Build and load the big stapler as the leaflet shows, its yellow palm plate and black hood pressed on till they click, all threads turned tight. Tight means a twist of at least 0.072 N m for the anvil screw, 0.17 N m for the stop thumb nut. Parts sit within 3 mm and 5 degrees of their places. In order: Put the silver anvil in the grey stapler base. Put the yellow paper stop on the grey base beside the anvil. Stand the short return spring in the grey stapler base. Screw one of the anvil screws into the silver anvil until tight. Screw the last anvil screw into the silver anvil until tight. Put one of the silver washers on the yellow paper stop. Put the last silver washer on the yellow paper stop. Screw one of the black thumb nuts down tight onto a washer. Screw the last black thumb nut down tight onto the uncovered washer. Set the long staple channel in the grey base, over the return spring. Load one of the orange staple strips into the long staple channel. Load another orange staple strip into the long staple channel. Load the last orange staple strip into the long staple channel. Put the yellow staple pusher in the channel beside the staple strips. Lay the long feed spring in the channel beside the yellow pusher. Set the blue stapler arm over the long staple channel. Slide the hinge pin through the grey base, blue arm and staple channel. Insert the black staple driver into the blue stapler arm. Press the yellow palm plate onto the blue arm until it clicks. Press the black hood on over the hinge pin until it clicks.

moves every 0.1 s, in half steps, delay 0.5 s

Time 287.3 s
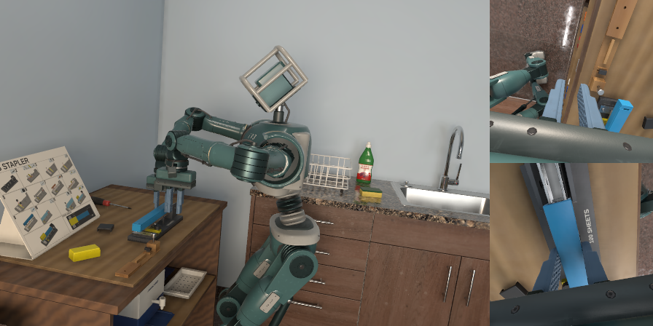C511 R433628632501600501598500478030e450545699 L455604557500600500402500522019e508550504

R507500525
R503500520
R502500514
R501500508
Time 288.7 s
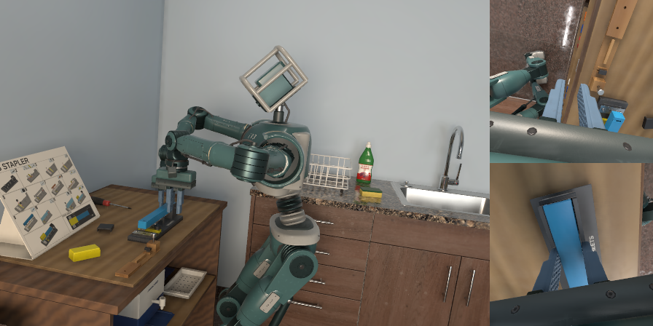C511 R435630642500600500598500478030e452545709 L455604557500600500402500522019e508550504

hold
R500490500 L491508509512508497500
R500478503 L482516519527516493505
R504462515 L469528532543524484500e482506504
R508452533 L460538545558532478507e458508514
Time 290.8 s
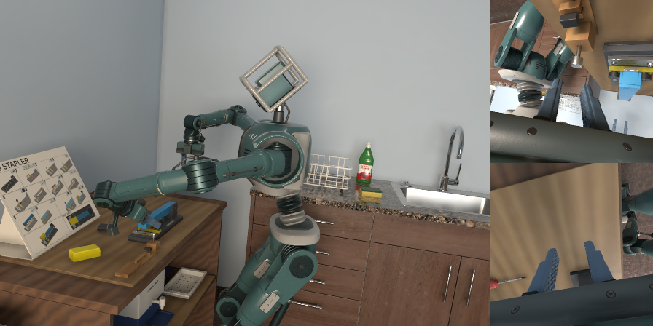C511 R449605702500600498598500478038e494542760 L439621575555558560427499568027e476565522

R500500500 L500508500
L500518500
L502528501
L502532501
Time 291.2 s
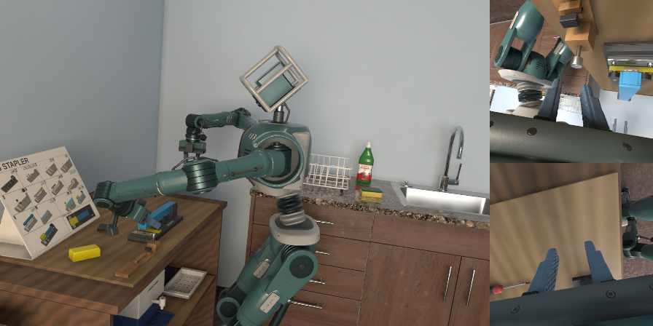C511 R449604707500600499598500478038e499546763 L439621575555558560427499568027e476565522

L502526501
L500516500
L500508500
hold
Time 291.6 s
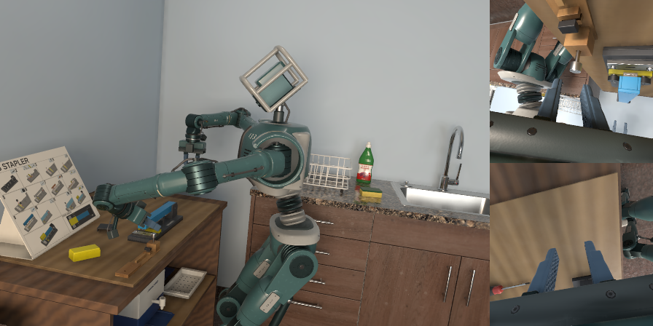C511 R449604707500600499598500478038e499545763 L439624575555558560427499568027e476566523

hold
L500500500500500500473
hold
hold
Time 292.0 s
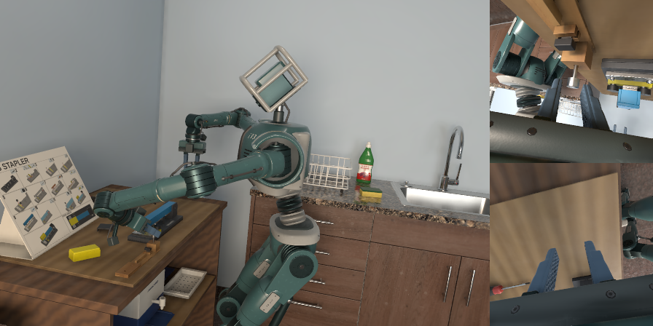C511 R449604707500600499598500478038e499545763 L439629575555558560427500568027e475569524

hold
hold
hold
hold
hold
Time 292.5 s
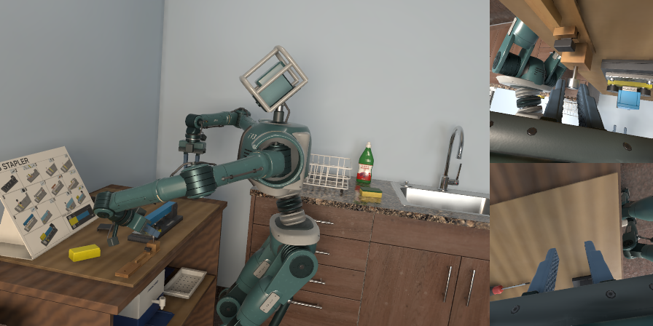C511 R449604707500600499598500478038e499545763 L439629575555558560427499568015e475569524

L500490500
L500478500
L502464501
L507454500
L524460500e521470478
L543476502e531478471
L559502503500500500500
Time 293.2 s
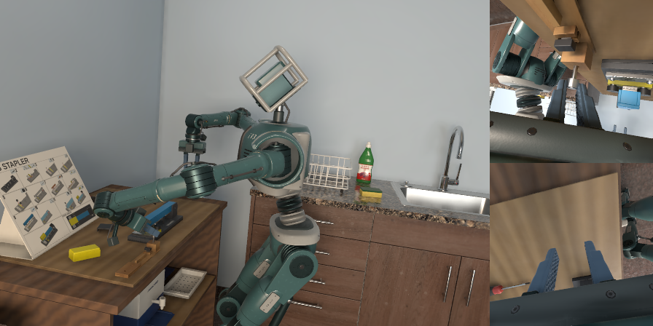C511 R449604707500600499598500478038e499545763 L439628575555558560427500568014e476568523

L568522505
L556526504
L536518501
L516510502
